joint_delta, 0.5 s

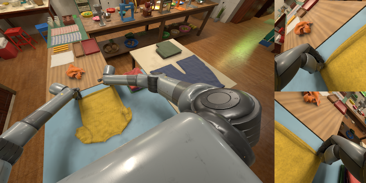R joints 53 19 -66 57 39 -56 52, 673 -55 28, -21 -1 -98, 98 5 -21, 0, tips 15 51 118, 24 53 123, 6 59 124, -13 52 121. L joints 47 40 -65 68 49 -49 41, 668 222 23, -21 1 -98, -98 6 21, 0, tips 16 -43 122, 24 -56 125, 6 -57 125, -13 -50 121. Torso joints 706. Base. Camera 113 -32 688, 49 -25 -83, -46 -89 0

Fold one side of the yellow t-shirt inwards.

R508485499469516506482500t506516491i499486493m500491495r500501500 L507488497479510495489500t506473486i498520491m500510496r500499500 B500500500
